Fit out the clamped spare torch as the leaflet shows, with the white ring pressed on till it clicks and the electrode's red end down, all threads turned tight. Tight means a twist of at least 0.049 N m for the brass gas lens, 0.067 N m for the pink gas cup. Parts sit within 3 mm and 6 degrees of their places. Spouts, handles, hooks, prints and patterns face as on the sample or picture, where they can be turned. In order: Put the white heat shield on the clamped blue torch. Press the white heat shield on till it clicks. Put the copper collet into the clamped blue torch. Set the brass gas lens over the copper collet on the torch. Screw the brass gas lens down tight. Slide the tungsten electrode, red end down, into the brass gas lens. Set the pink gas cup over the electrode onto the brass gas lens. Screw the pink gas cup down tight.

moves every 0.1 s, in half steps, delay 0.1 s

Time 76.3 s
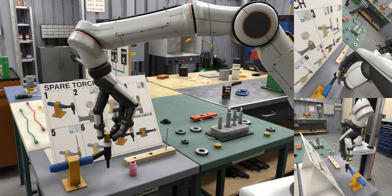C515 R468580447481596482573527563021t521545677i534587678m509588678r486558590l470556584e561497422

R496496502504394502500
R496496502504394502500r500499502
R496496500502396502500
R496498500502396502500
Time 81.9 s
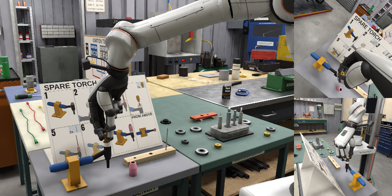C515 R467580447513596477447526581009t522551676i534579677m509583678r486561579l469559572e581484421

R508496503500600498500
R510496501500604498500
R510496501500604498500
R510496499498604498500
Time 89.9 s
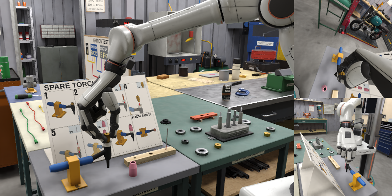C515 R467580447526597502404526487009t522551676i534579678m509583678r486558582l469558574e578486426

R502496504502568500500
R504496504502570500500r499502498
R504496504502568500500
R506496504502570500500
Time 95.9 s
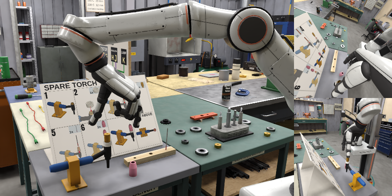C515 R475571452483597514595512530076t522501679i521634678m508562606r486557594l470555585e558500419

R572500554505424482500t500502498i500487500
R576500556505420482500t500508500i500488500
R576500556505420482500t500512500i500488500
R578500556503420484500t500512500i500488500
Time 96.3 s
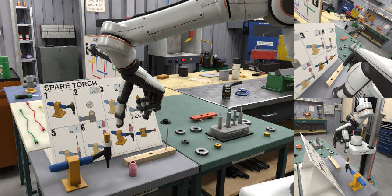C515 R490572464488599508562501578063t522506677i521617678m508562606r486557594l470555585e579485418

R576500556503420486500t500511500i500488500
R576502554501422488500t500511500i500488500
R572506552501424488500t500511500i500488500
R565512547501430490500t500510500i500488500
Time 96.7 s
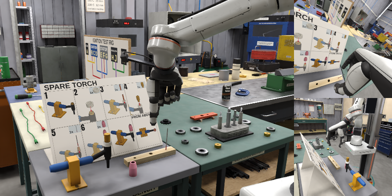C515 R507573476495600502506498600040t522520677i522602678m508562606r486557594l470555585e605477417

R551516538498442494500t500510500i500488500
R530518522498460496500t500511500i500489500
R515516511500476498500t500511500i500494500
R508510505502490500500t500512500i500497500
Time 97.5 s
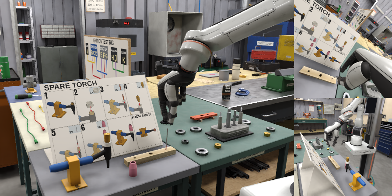C515 R516578483500600500465500594008t522544676i523584678m508562605r486557594l470555585e621476413

Rt500508498i500495498m500500498r500500498l500500498
R502504500t499503500i499501500m499500500r500499500l501500500
R502518502t500502500i500499500l501500500
R504532502t501505498i501494498m500500497r500501497l500501498
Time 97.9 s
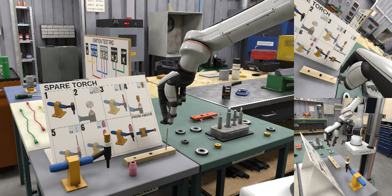C515 R516578483500600500465500594003t521548676i522583677m509562605r486557593l470555584e621476413

R504538502t500499501i500503501m500500501r500500501l500500501
R502536500m500500501r500500501
R502528500
R502516500i499502500
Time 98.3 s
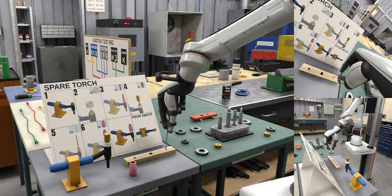C515 R517587483500600500465500594005t521547677i523585678m509562605r486557594l470555585e617476414

R502504500
R502500500
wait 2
Rt500505500i500498501
Rt500506500i500496501
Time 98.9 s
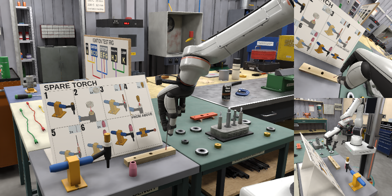C515 R517588483500600500465500594006t521546677i522585678m509562606r486557594l470555585e616476415

Rt500506500i501495500
Rt500506500i501493500
Rt500505500i501493500
Rt500505500i501493500
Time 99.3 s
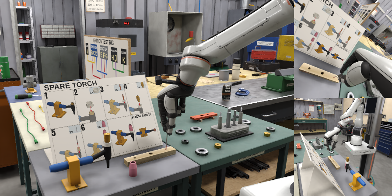C515 R517588483500600500465500594000t521553677i523580679m509562605r486557594l470555585e616476415

R502496500t500502499i501496499
R502490500t500506497i501494497m500500497r500501497l500501497
R500478498i500496498m500499495r500500496l501500496
R496454496500498500500t501508498i500499499r500500496l501501496
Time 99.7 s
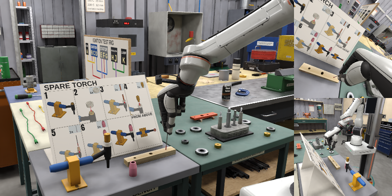C515 R517587483500600500465500594000t521553677i524573678m509562605r486557593l470556584e617476415

R485434487502496500500m500500495r500500496l501501496
R458428467502492502500m501500496r500500496
R432430447502488502500m501500496r500501496l500501497
R420440440502484502500m500501497l500501497
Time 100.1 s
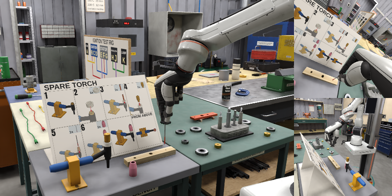C515 R512575480499600501462498592000t521553677i524572678m509562598r486557587l470557579e620476413

R419446437502482502500
R419448435502482502500i500500499m500501498r499502498
R415446433504482502500
R417446435504484504500
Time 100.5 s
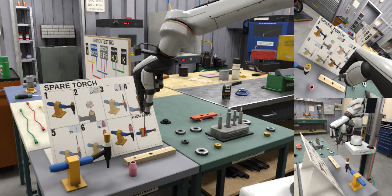C515 R493562466498600504451496587000t521553677i524573678m509563595r486558584l470558576e614476415

R419448437502484504500
R428452444500486502500
R438458451500490502500t503508497
R456470467500494504500
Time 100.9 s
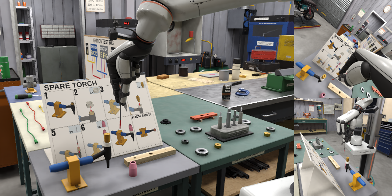C515 R475551452496600506441493580000t521553677i524573678m509563594r486559584l470558576e604477415

R473482480500496504500
R489490493
hold
hold
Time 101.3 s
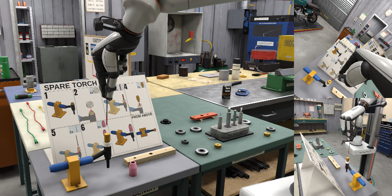C515 R468547447495600506439492579000t522553677i524572678m509563594r486559584l470558576e599478415

hold
hold
R502512502498500498500
R500524504
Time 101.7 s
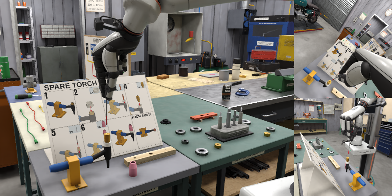C515 R468547447495600506439492578000t522553677i524572678m509563594r486559584l470558576e600478415

R500530504498500498500
R502528502
R502524502
R502522500
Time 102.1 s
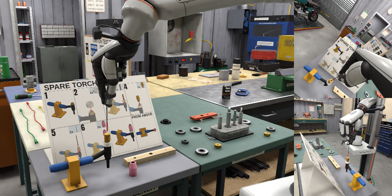C515 R468553448497600505438494579000t522553677i524572678m509563594r486559584l470558576e598478415

R504522500
R502522498
R502512500
hold
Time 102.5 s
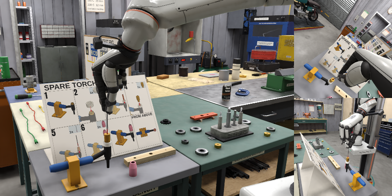C515 R468558448496600505438494579000t522553677i524572678m509563594r486559584l470558576e597478415

hold
hold
R502512500
R502528500
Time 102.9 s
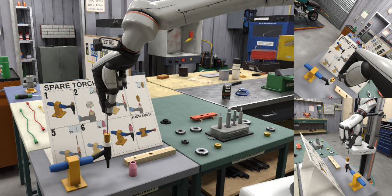C515 R468559448496600505439494579000t522553677i524572678m509563594r486559584l470558576e597478415

R502542500
R500544500
R502540500
R502532500
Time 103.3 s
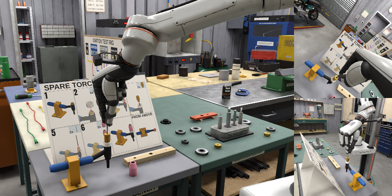C515 R467568448497600505438494579000t522553677i524572678m509563594r486559584l470558576e595479415

R502522500
R502514500
hold
hold
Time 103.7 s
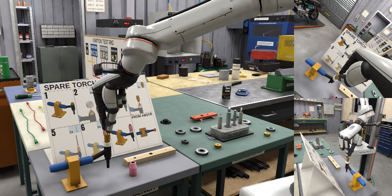C515 R467573448496600505438494579000t522553677i524573678m509563594r486559584l470558576e593479415

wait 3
R502498500500502500500t501505499
R502498500500504500500t500501500
R502500500500506500500t500499500i500501501
R504498500t500499500i499502501
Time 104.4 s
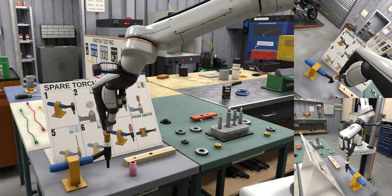C515 R467573448496600505440494580000t522552677i524572678m509563594r486559584l470558576e593479415

R504488498500496500500t500498500i499503501
R502476500500488500500t500498500i499502501
R502466500500476500500t500494499i499508500m500499503r500499503l500499502
R502460500502466498500t500492500i499512500m500499507r500497504l500498505
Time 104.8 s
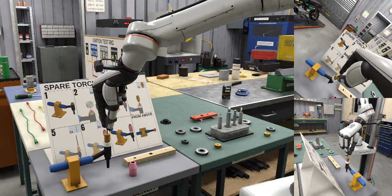C515 R467570448497600505436494576000t522550677i523576679m509563594r486559584l470558576e594479415

R504462500502458498500t500495500i499510500m500499508r500497505l500498506
R502472502500456498500t500499500m499500507r500498504l501499505
R502484502500472500500t500503500m499500503r500500503
Ri500500499m500500502r500500503l501500502
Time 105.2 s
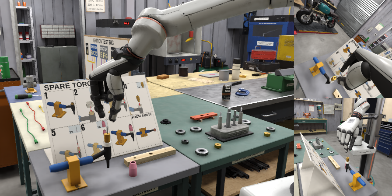C515 R467563448497600505416495554008t522544677i522587679m509562603r486556590l469556582e600478416

Rm500500502
R504498500r500501502l500500501
Rr500501502
R502498500
Rt500498500i499504501m500500501
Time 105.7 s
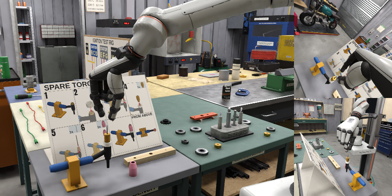C515 R468563448496600505415494553006t522546677i522586678m509562606r486557593l469556584e601477416

Rt499486503i500518504m499501512
Rt499464503i502537504m498518546
Rt500449499i507542501m497557566
Rt501457496i509539496m500575554
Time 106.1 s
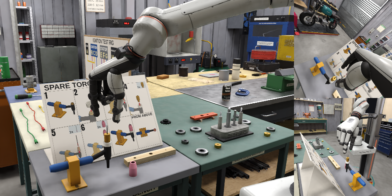C515 R467563448497600505415494553050t521521680i523615683m507570640r486557594l469556584e601477416

Rt501472495i509526495m502559522
Rm503534502
Rm502515499
hold
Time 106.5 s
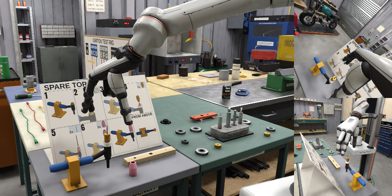C515 R467563448497600505415494553136t522484675i533647678m509644678r486557594l469556584e601477416

hold
Rm500501500
hold
R512502501t500510502i500494501m500494500
R528508500t500512502i500489501m500489500
R552516500t500512501i500490500m500488500
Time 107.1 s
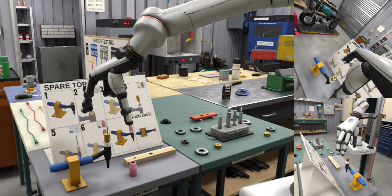C515 R468563448497600505415494553136t522486676i534645678m509648678r486557594l469556584e602477416

R574526502500498500500t500511500m500488500
R578546502t500509500i500494499m500488500
R568572501t500510500i500490500m500488500
R546574500500496498500t500510500i500490500m500488500
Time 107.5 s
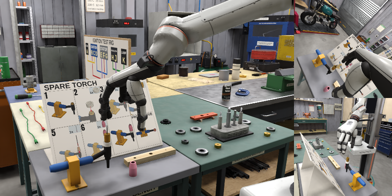C515 R482570448496600505415494552108t522503677i533633678m509631678r486557594l469556584e613476415

R522550500500490498500t500510500i500490500m500488500
R508528501498480498500t500509500i500490500m500488500
R504518500498472496500t500509500i500490500m500488500
R502512502500470496500t500509500i500489500m500488500
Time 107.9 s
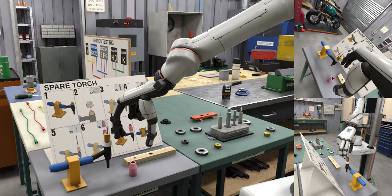C515 R488582448497600504411495545081t522515677i533619678m509615678r486557594l469556584e615476415

R502510502500470498500t500509500i500488500m500488500
R502510502498472500500t500509500i500488500m500488500
R502510502498472500500t500510500i500487500m500495500
R502510502498470498500t500511500i500493500m500495500
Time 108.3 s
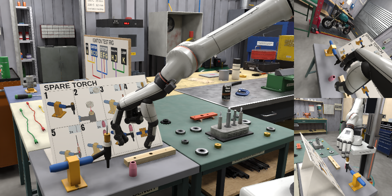C515 R488585448498600504403497523054t522526677i533604679m509599678r486557594l469556584e612476416

R502512502498470498500t500501500i500498500m500499500
R502514502498468498500t500503499i500496499m500496499r500500498l501500499
R502516500498462498500t500504500i500498500m500499500r499500500l501500500
R500516500498458498500t500505499i500498499r499500500
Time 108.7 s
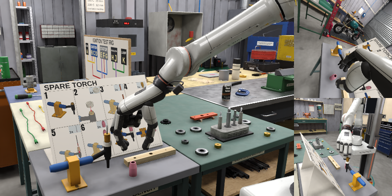C515 R489588448499600503400499500042t522533677i533597678m509595678r486557593l470556584e608476418

R500516500496456500500t500505499i500498499m500498499r500501497l500501497
R502522496496454498500t499501500i501500500m501503500r500500501l500500501
R500522496498460496500i500501501m501505501
R500512500500474496500m500505502r500500502
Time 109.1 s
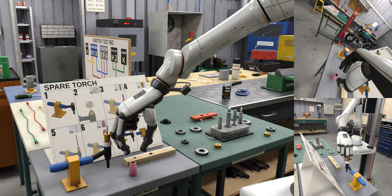C515 R488592448498600500405498468032t522539676i534594677m509591677r486557592l469556583e601478423

R502506500500486496500m500504501
hold
Rm500499500
hold
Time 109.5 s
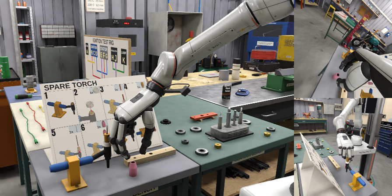C515 R488594448499600500410500456037t521538677i533595678m509597678r486557594l469556585e597479425

R502502498
R500522496
R498542496
R498552496
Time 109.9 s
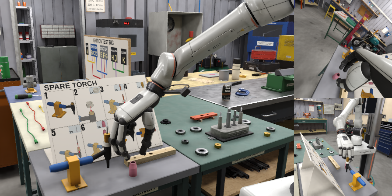C515 R488596448500600500410500457036t521538677i533595678m509595678r486557594l469556585e596479426

R500552498
R502538500
R502520502
R502506500
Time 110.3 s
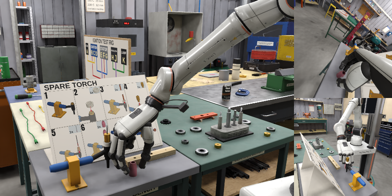C515 R488606447500600500410500456036t521538677i533595678m509595678r486557594l469556585e590482428

hold
hold
R502498500t500501500i500498500m500498500
Rt500506500i500494500m500494500
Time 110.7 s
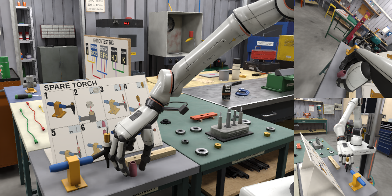C515 R488607447500600500410500456036t521538677i533595678m509595678r486557594l469556585e590482429

Ri500494500
Rt500505500i500494500m500494500
Rt500505500i500494500m500494500
Rt500504500i500494500m500494500
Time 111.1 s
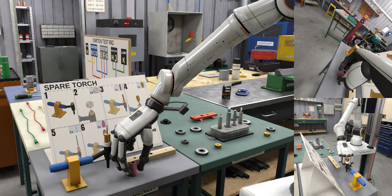C515 R488607447500600500410500457022t521544677i533588679m509588678r486557594l469556585e590482429

Rt500501500i500493500m500494500
Rt500504499i500498499m500498499
Rt501509497i499497498m500497497r500500497l501500497
Rt501515496i499496498m500496497r500500496l501501496
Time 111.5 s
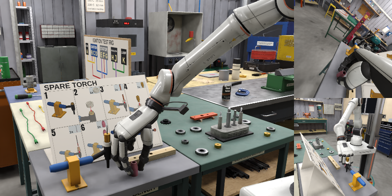C515 R488607447500600500410500457018t521544677i534583679m509584679r486557594l469556585e590482429

Rt501514496i499494498m499494497r500500496
R502494500r500500496l501501496
R502488500i499493498r500500496
R502472500r500501496l501501497
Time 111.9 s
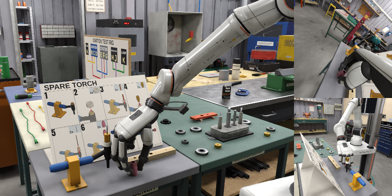C515 R488607447500600500410500457016t522547676i534584678m508584678r486557588l470557579e590482429

R502450500r500501496l500501497
R502426498500496500500
R502406498500492500500m500494498r500501496l500501497
R496400500500474500500
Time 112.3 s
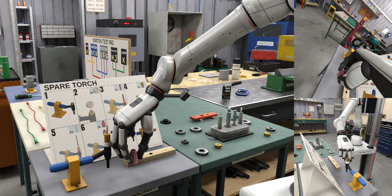C515 R488595447499600500411499455016t521547676i534584678m508584678r486558584l470558576e595480426

R484400501500448498500r499501497l500501497
R474414500500432496500
R464422501498426496500r499502498
R460436501498432498500
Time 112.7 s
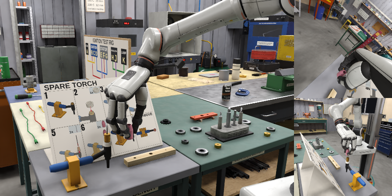C515 R483574447499600501436500423016t522547676i534584678m509584678r486559580l469559573e592481428

R458446499498438498500
R458454497498444498500
R456462499498454498500
R460476499498464498500
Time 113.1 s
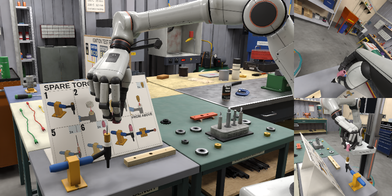C515 R474562447499600500476500403016t521547676i534584678m509584678r485560580l469559572e574491436

R472498498500474498500
R484512499500486498500
R494510498
R500504498498498500500
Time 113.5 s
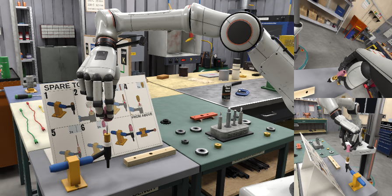C515 R468562447500600500492500400016t521547676i534584678m509584678r485560580l469559572e561502439

hold
hold
R502510498
R500524498500500498500
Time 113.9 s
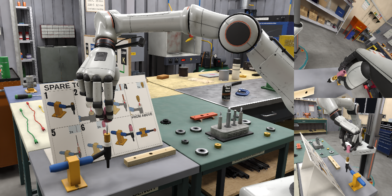C515 R468562447500600499492499400016t521547676i534584678m509584678r485560580l469559572e560503440

R500534498
R502536498
R504530500
R502522500
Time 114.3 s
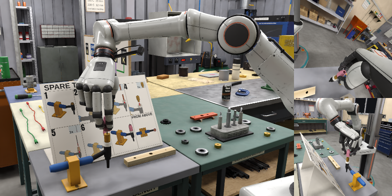C515 R468570447501600499492499400016t521547676i534584678m509584678r485560580l469559572e559504440

R502518498
R502514498
R504506500
R504500500
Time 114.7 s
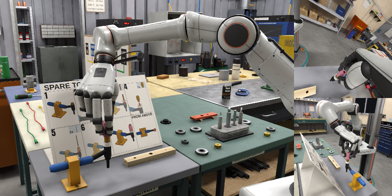C515 R467574447501600499492499400016t521547676i534584678m509584678r485560580l469559572e559504440

hold
hold
R502504498
R502512500
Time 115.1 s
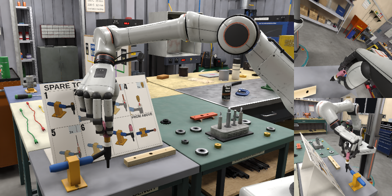C515 R467574447501600499492499400016t521547676i534584678m509584678r485560580l469559572e559504440

R504516500
R504514500
R502508498
R502504500500504500500
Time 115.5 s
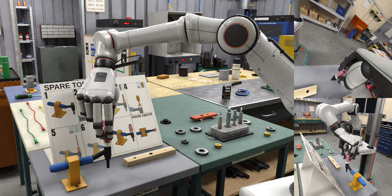C515 R467578447501600499492499400016t521547676i534584678m509584678r485560580l469559572e559504440

R504500500500526502500
R506500498500552502500
R506500498502572502500
R504500500502580502500
